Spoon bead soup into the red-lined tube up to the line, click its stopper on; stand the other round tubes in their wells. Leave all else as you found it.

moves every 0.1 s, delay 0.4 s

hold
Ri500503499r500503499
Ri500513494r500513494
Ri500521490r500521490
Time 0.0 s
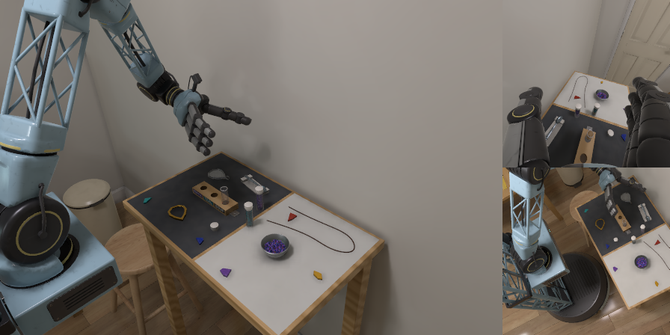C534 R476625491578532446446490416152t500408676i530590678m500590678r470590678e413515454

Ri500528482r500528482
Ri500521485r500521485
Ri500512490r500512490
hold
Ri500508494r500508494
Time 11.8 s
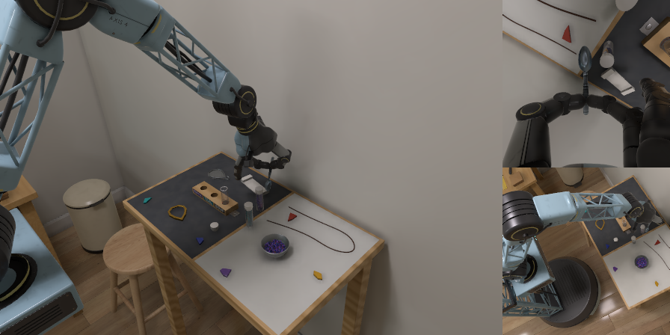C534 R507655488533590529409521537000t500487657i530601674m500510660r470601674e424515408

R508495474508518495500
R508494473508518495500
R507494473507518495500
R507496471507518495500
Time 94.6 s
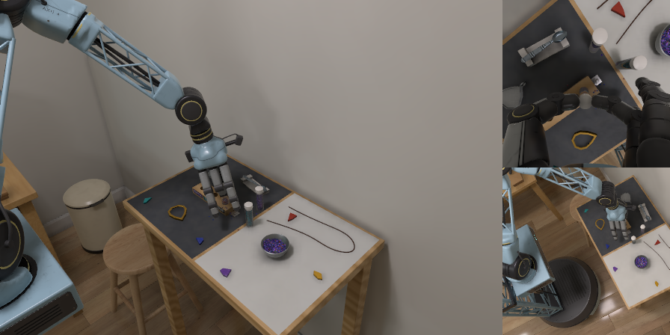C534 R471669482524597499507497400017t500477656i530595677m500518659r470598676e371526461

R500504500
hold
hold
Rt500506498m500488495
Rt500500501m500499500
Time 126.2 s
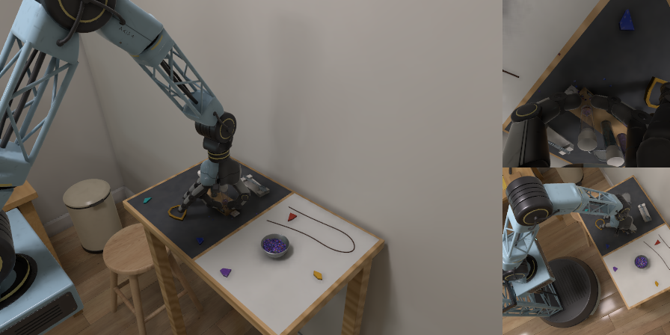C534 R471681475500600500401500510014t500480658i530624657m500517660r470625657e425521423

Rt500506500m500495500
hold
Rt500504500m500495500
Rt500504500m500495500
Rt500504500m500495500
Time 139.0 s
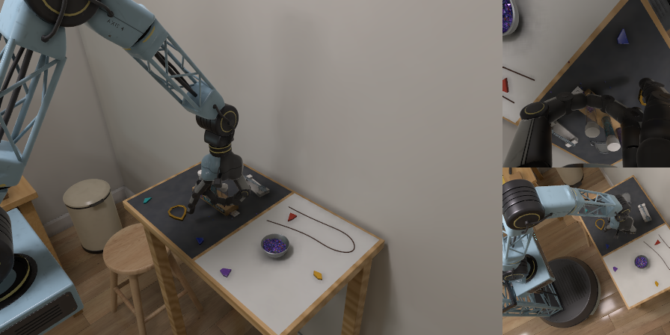C534 R474674470500600500401500510000t500490659i530600674m500508662r470600673e422517417

R532500463e513503481
R532501463e514504482
R530503466e514506484
R527506469e514507487
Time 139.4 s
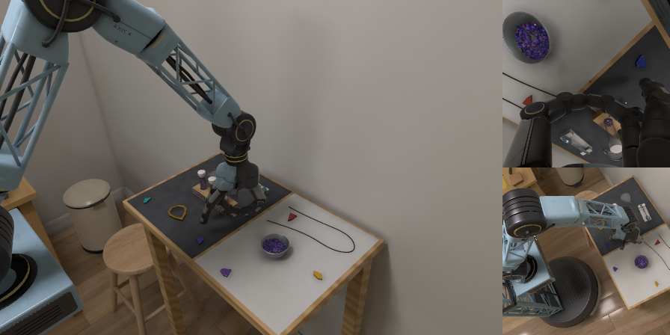C534 R486674457500600500401500510000t500490659i530600674m500508662r470600673e426518411

R522509474e514508489
R518510479e514508492
R513509485e510506495
R508506491e506504497
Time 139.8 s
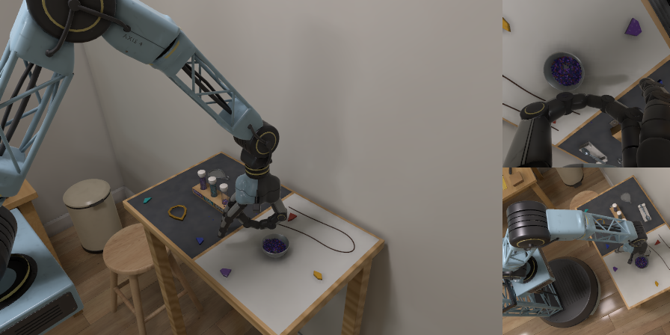C534 R498675444500600500401500510000t500490659i530600674m500508662r470600673e432520404

R504503496e503502499
hold
hold
hold
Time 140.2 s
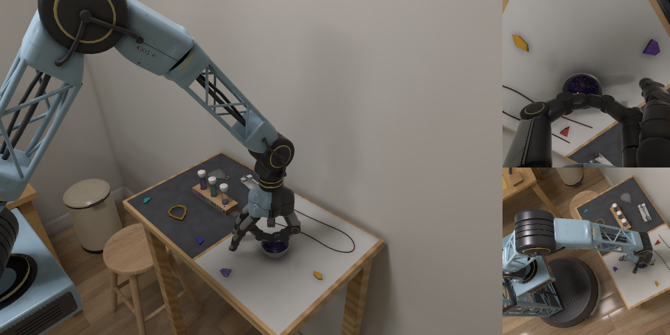C534 R505678436500600500401500510000t500490659i530600674m500508662r470600673e438523400

R500500500501500500500
hold
hold
hold
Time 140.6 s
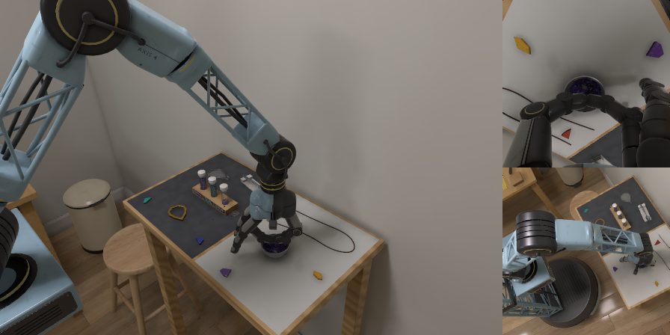C534 R506679435500600500401500510000t500490659i530600674m500508662r470600673e439523400

hold
hold
hold
hold
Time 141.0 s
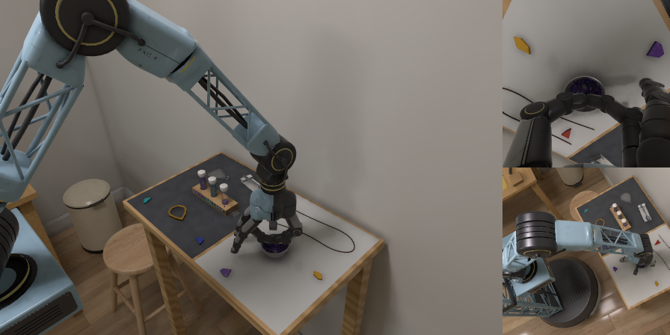C534 R506679435500600500401500510000t500490659i530600674m500508662r470600673e439523399

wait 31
Rt500503498i500502499m500493496r500502499
Rt500499498i500511494m500499497r500510494
Rt500493499i500519488m500506498r500516490
Rt500492500i500519488m500508499r500521486
Rt500493500i500514489m500507500r500516489
Ri500509493r500511492
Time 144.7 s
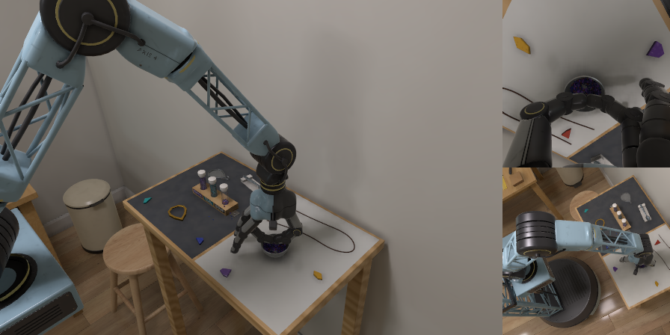C534 R506679435500600500401500510000t500490659i530601674m500508662r470600673e439523399

Rm500502500
hold
hold
hold
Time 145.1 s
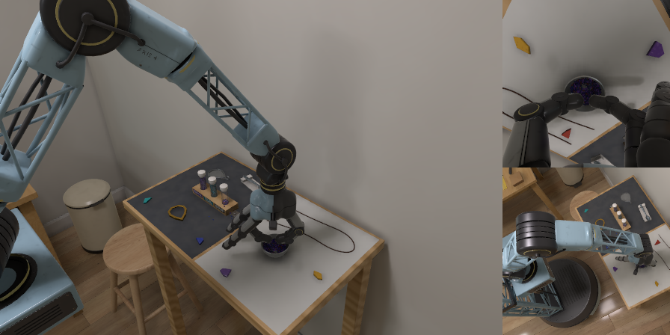C534 R506679435500600500401500510009t500483658i530620661m500515660r470622659e439523399

R497496504
R492491508
R484487518
R476486527
R468492535501500500500
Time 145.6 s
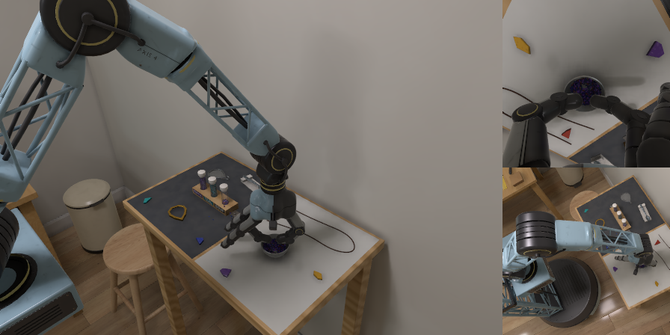C534 R506679435500600500401500510011t500482658i530624657m500516660r470625657e439523399

R464498540502500500500
R462502541502500500500
R463503542502500500500e484495521
R463503541502500500500
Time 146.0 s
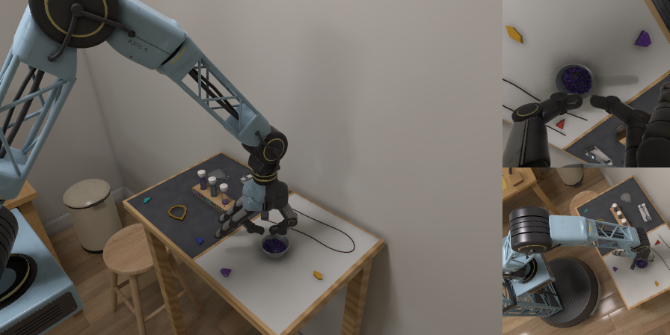C534 R500674441500600501401500510011t500482658i530625657m500516660r470625657e434520402

R466503539502500500500
R473504533
R480505527501499500500
R487507521
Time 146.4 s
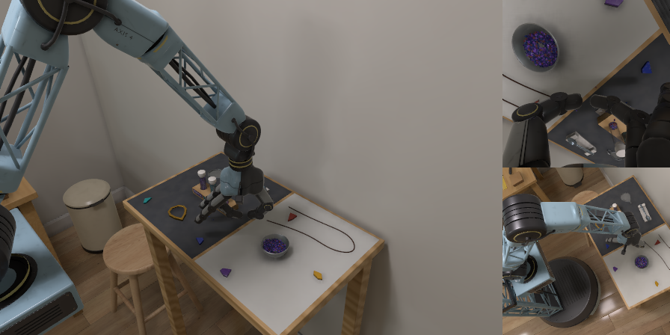C534 R485674457501600503401500510011t500482658i530625657m500516660r470625657e427517408

R492507517
R495507513
R497507509
R498507504
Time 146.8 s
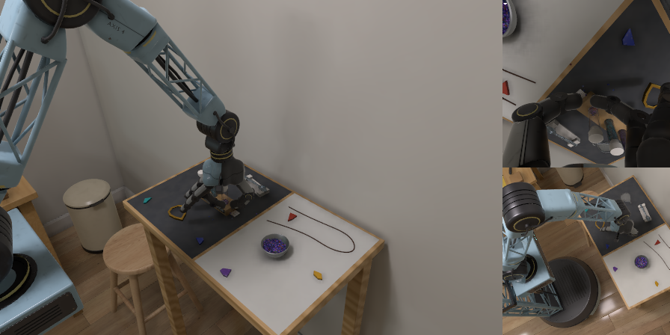C534 R473676471501600505401500510011t500482658i530625657m500516660r470625657e423517416

R499506501
R500505500
R500504500
hold
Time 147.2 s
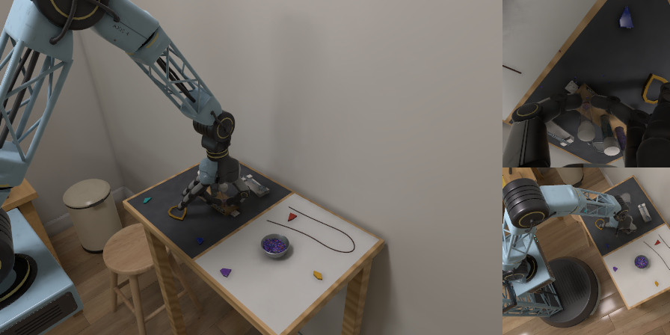C534 R471679476501600505400500510011t500482658i530625657m500516660r470625657e424519420

hold
hold
Rt500502500m500498500
Rt500506500m500495500
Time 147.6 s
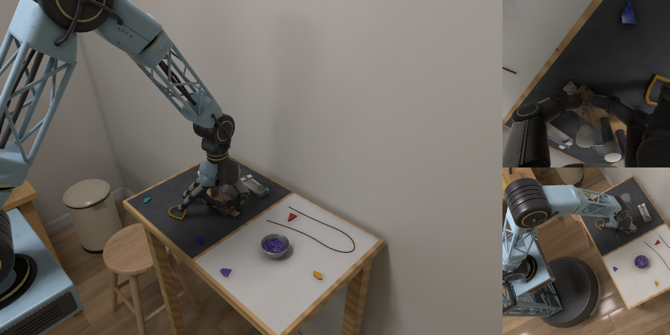C534 R471681477501600505400500510011t500482658i530625657m500516660r470625657e425520421

Rm500495500
R500501500m500495500
Rt500504500m500495500
Rt500503500m500495500
Rt500504500
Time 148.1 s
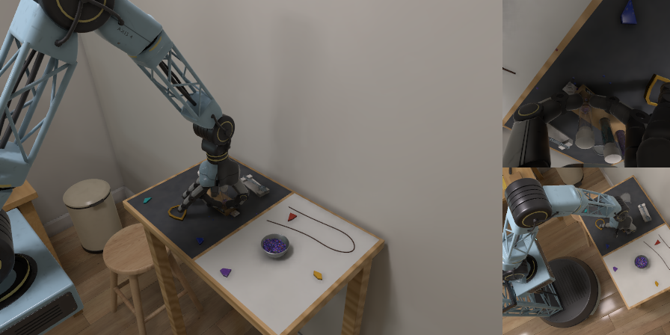C534 R470681477501600505400500510006t500484658i530625657m500514660r470625657e425520421

R500500500t500501499i500499501m500497498r500499501
Rt500503498i500494505m500494497r500496504
Ri500493506r500492507
Ri500493506r500491508
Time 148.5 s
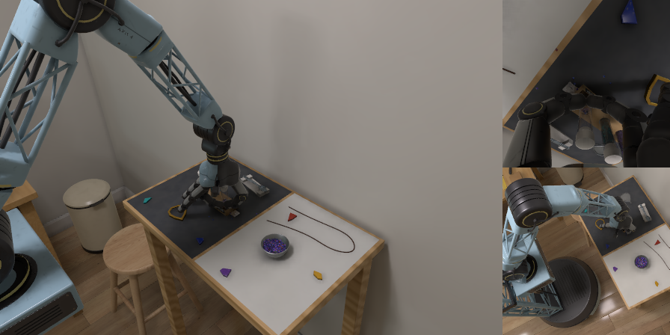C534 R470682477501600505400500510000t500488658i530625657m500509661r470625657e425520421

Ri500492506r500492507
Ri500492506r500493505
Ri500492506
Ri500492505
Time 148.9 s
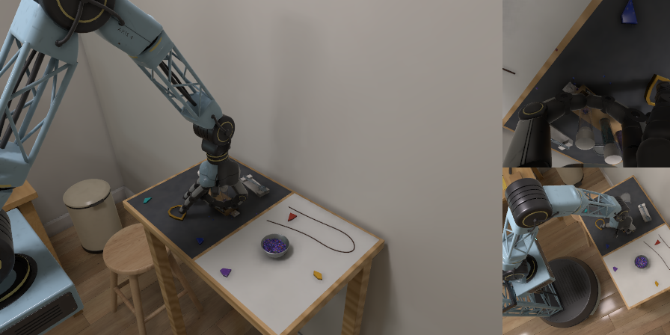C534 R470682477501600505400500510000t500489658i530619661m500508660r470620661e425520421

Ri500494504r500501499
R500499500
R500497500i500496502
R500493499i500497501
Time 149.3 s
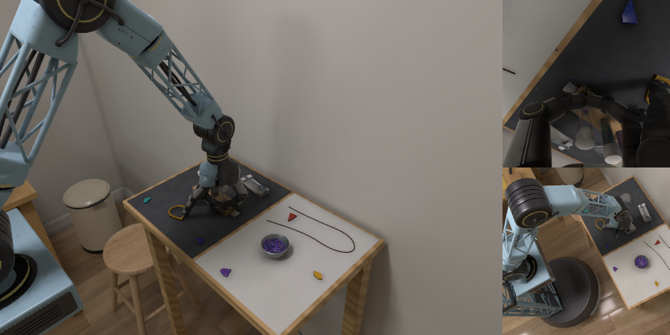C534 R470682477501600505400500510000t500489658i530611668m500508660r470608670e425520421

R500489497i500498501
R501486492500501500500i500497501
R508486483500503500500i500497502
R516489474500505500500
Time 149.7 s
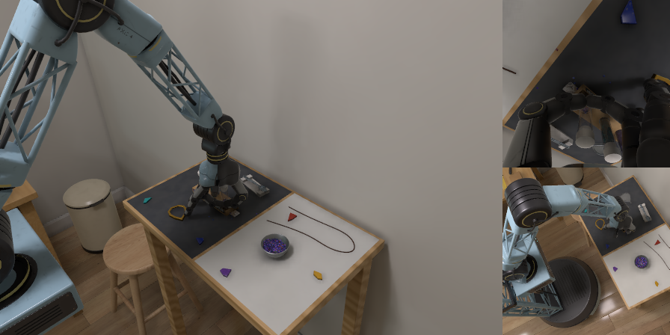C534 R471681477501600505400500510000t500489658i530604672m500508660r470606672e425520421

R526495466499507501500
R532498463499508501500i500499500
R535499462498509501500e511503489
R535499462498509500500
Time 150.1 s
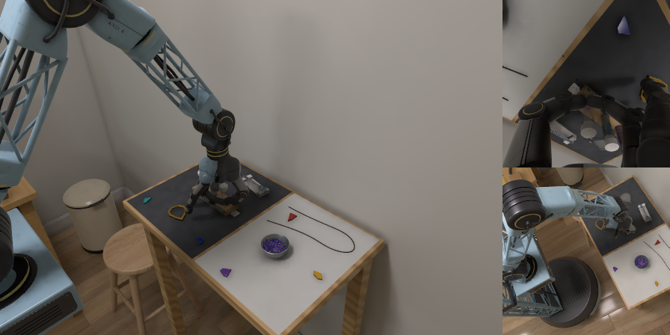C534 R472676472501600505401500512000t500489658i530601673m500508660r470606672e422517417

R533500463498509500500
R532502464499509500500
R529504466499509500500
R526505471498508500500
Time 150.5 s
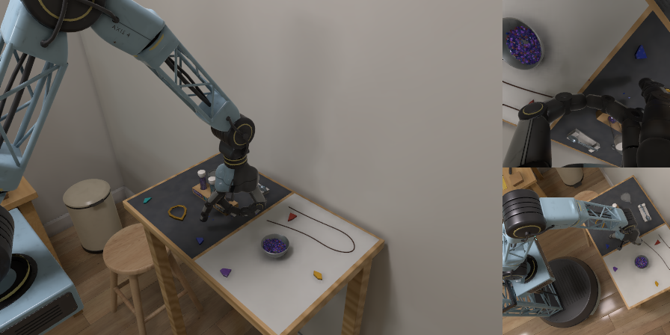C534 R485675458500600503403499523000t500489658i530600674m500508660r470606672e426517410

R522507474498507500500
R519508477499507500500
R514507482499505500500t500501499i500501500m500497498r500506496
R509504489499503500500i500505498r500508495
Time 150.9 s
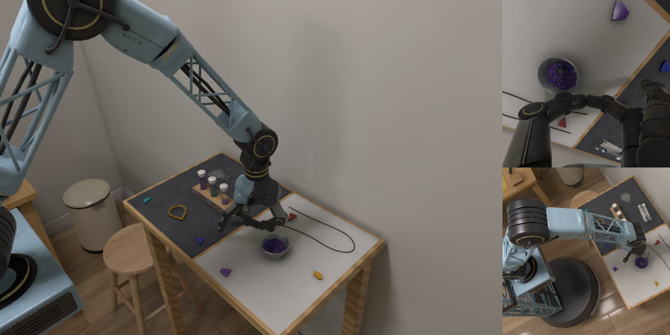C534 R498676444500600502406499535000t500489658i530600674m500508660r470606672e431519406

R504502496i500507496m500498498r500509494
Rt500501499i500507496r500507495
Rr500504497
Ri500504498
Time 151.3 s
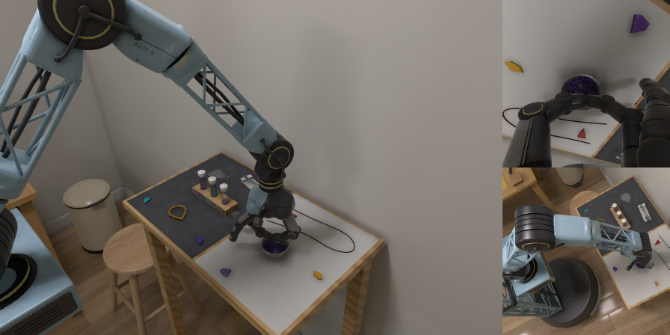C534 R505678436500600500410499543000t500489658i530601673m500508660r470607671e436522404

Rr500502498
Ri500501499
Ri500501499
hold
